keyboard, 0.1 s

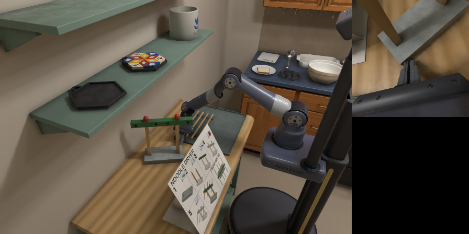R 0 991 1114, -25 76 -60, -92 0 39, 3. Base. Camera 1865, -1 58 82, 100 2 0

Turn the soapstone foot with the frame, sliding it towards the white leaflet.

> d2 s8 k1 z3
